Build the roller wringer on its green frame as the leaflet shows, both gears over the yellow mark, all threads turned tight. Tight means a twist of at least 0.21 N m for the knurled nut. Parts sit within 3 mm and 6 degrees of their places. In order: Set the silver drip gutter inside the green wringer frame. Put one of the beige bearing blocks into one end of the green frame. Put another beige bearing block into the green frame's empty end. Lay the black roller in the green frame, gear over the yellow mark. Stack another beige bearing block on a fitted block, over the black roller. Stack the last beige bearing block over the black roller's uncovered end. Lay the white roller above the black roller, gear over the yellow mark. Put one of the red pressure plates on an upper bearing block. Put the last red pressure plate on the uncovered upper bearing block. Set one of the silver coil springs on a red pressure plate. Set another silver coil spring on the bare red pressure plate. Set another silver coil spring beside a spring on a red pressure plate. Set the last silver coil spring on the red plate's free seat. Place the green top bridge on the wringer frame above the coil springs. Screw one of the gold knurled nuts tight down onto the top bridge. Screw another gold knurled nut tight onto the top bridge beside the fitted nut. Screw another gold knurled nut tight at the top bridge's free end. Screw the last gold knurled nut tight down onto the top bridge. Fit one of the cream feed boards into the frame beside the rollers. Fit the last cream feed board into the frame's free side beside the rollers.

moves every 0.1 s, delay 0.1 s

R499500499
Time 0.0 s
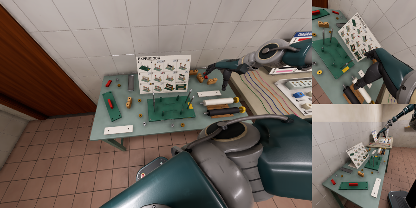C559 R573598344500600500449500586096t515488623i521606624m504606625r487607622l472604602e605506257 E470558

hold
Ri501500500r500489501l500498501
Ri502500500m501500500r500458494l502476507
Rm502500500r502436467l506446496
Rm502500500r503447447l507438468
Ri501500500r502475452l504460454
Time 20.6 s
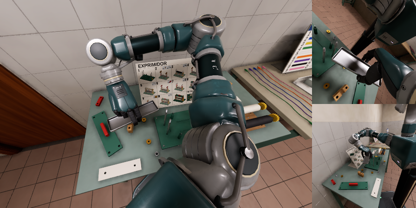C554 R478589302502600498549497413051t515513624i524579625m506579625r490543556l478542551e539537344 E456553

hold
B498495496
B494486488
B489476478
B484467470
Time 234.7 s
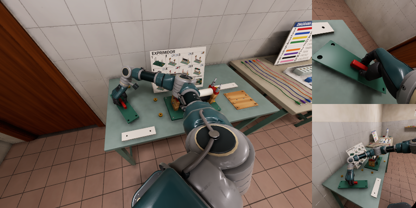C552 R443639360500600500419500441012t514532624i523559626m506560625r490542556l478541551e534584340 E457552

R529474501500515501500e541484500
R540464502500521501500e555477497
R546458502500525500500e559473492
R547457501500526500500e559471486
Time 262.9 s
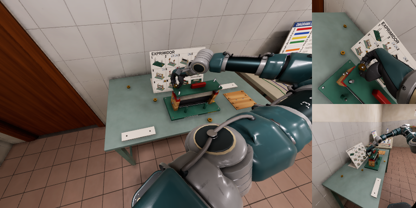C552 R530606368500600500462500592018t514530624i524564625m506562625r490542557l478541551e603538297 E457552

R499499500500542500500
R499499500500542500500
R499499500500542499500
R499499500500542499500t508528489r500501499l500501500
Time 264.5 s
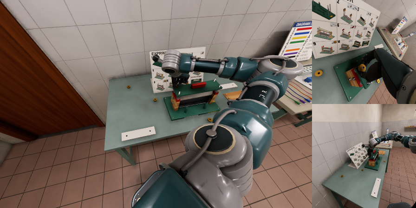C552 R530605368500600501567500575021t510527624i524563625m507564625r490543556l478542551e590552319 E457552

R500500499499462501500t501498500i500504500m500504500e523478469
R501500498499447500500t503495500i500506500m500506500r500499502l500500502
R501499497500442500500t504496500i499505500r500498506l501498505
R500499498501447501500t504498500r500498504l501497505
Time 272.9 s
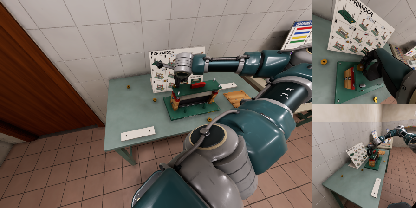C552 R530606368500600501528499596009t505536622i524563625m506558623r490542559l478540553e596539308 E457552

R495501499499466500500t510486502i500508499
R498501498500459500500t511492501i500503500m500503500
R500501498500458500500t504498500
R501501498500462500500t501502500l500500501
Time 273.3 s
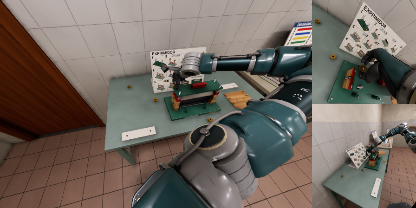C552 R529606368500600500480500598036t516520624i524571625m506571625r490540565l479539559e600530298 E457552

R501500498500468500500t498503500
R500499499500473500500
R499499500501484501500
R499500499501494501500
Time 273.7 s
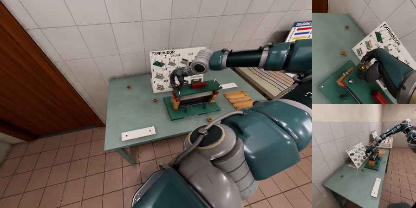C552 R529606368500600500439499580033t515523625i524570626m506571625r490540566l479539560e600526296 E457552

R499500498
hold
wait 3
R498499498
hold
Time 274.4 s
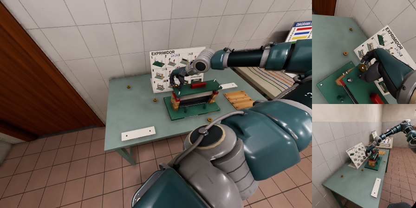C552 R529606368499600501438499578033t515523625i524570626m506571625r490540566l479539560e600526296 E457552

hold
hold
R500499499499500499500t500505500i500494500m500495500
hold
R499499499t500505500i500494500m500495500
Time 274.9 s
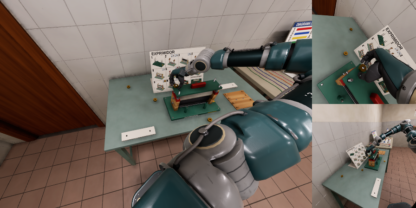C552 R529605368500600500438500578026t515526625i524566626m506567625r490540566l479539560e600526296 E457552

R499500499t500505500i500494500m500495500
Rt500500499i500493500m500495500
R499500499500502500500i500498500m500495500
R499501498500512500500t501512497i499494498m500496498r500500499l500501499
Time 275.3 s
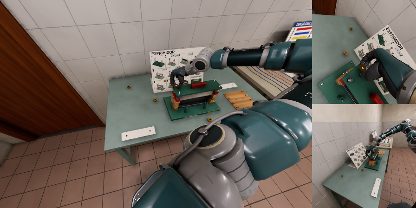C552 R529605368500600500438500579022t515526624i525563627m506563626r490540566l479539560e600526296 E457552

R499501498500523500500t502524493i498489496m500492496r500500497l501500497e502507502
R499500498500527500500t504533488i497485494m500488494e505518504
R499499499500519500500t506530489m499487494r500500497l501501497
R500499500500508500500t508530489i497485494m499485493r500500497l501501497
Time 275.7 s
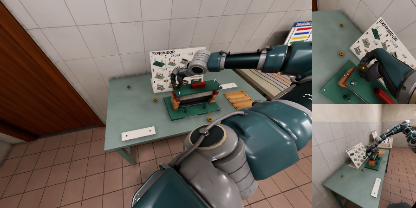C552 R529606368499600500464500593018t511529624i525561625m507564625r490540563l479539557e601530298 E457552

R500499500t509530489
Rt510530488r500500497l500500498
R500499500500501500500
R500499500500510500500r500501497l500500498
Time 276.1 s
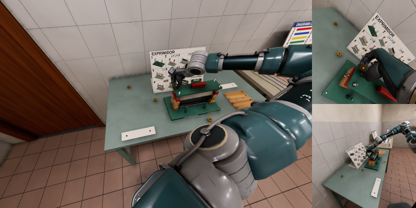C552 R529606368499600500467500595018t512529624i525560625m506564625r490540560l479540554e601531298 E457552

R501499500501520500500
R501499500501518500500
Rt506529489i497488496m499484493r499501498l500501498
hold
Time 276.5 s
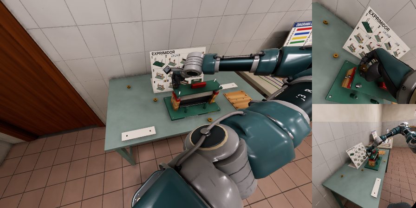C552 R529606368499600500487500599016t513530624i524558625m507564625r491541558l479540553e601533301 E457552

hold
R502498500t507525491i497491496m499486494r500501499
R502495500t503511498i499496499m499494498r500501500
R501486500t500499500i500501500m500501500r500500501
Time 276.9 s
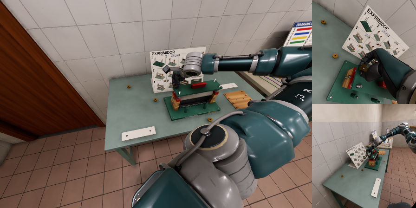C552 R529606368499600500487500599017t513529624i524559625m507565625r490542556l478541551e601533300 E457552

R496478501r500499501l500500501
R477489507501502500500t499500499i500502500m500502500
R455509515500504500500t500495500i500509500m500506500r500500502l500500502
R443516524t501490500i500514500m500511500r500500504l500499503
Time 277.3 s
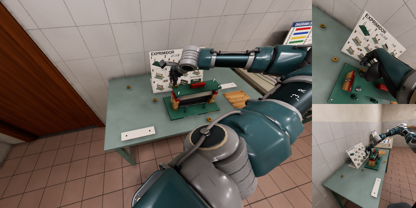C552 R519602372499600501491499600021t513528624i524562625m507567625r490541557l478541552e596541311 E457552

R441512528500503500500t501487500i500517500m500513500r500499503
R441506529t501490500m500509500r500499506l501497504
R441501529501502500500l501498503e442555540
R442499529501502500500r500500504l501499503e438540533
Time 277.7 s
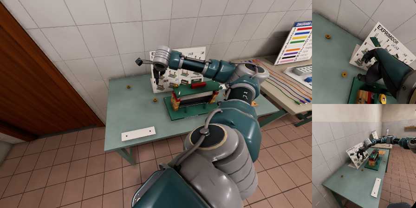C552 R495606384499600500495500600048t515516624i524578625m507579625r490540563l479538557e574568331 E457552

R442498529501502500500r500500502
R443499530500502500500r500500502
R443501530501502500500i499500500l500501501
R444507530
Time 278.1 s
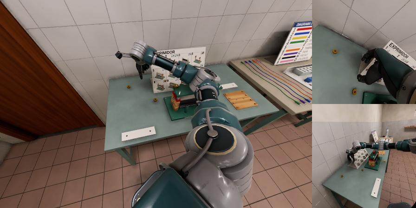C552 R470606398499600499498500600049t515515624i524579625m507579625r490540566l479538558e545578340 E457552

R447515529501501500500l500501501
R454530525501501500500l500500501e446505500
R462543520502501500500e455508496
R472549516e463512493
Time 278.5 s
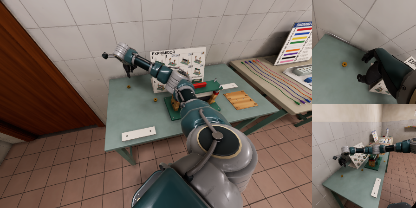C552 R450618409500600499500501600049t515515624i523579625m507579625r490540566l478539559e522581341 E457552

R480548512e469513491
R486542508e475511491
R491534505
R496523502
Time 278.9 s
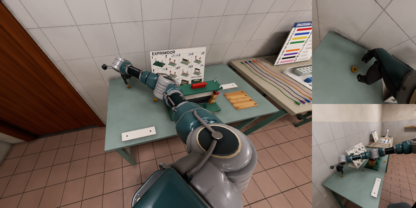C552 R442638413500600500500500600049t515515624i523579625m507579625r490540566l478539559e510585337 E457552

R499514500
R501506500
hold
hold
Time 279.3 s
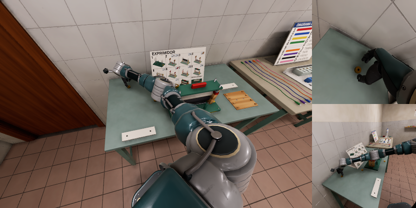C552 R442640414499600501500499600049t515515624i523579625m507579625r490540566l478539559e509587336 E457552

hold
hold
hold
R501498498
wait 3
R501507498t500505500i500495500m499495500
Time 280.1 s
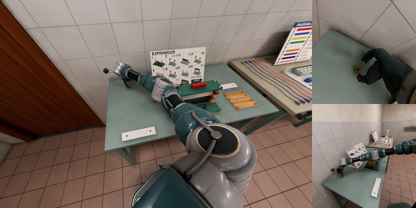C552 R442640414499600501500499600049t515515624i523579625m507579625r490540566l478539559e509587337 E457552

R501515497
R501518497m500495500
R500515498t500504500i500496500m500495500
R500510498i500496500m500495500
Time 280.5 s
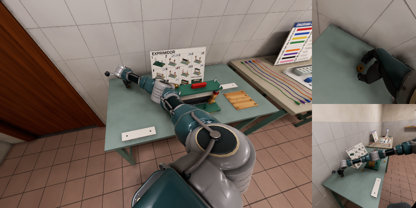C552 R442647413499600500500500600038t515520624i523573625m506573625r490540566l478539559e508589335 E457552

R500506498t500503500i500496500m500495500
R501503498t500503500i500496500m500495500
Rt500503500i500496500m500495500
Rt500503500i500496500m500495500
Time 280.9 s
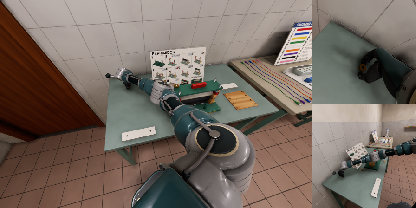C552 R442649413499600500500500600029t515523624i523568625m506567625r490540566l478539559e508590335 E457552

Rt500503500i500496500m500495500
Rt500504500i500496500m500495500
Ri500496500m500495500
R500498499t500499500i500496500m500500499
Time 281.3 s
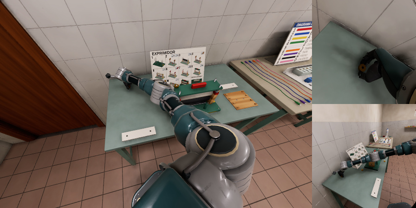C552 R442649413499600501500499600022t515525624i523564625m506562626r490540566l478539559e508590335 E457552

R500496499i500498500m500501499
R500490498t500507499m500496499r500500499
R500485498t501514497i500497499m500493498r500500497l501500498
R500486498t501511498i500498499m500494499
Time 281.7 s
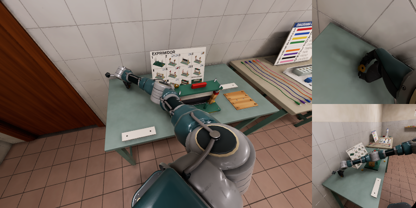C552 R442646413499600501500499600021t515526624i524563626m506562626r490540565l479539559e508589335 E457552

R501490498t501511498i499496499m500494498r500500497l501501497
Ri499495498r500500497l501501497
R500497499t500512497i499494498m499492497r500500497
Rr500500497l500500498
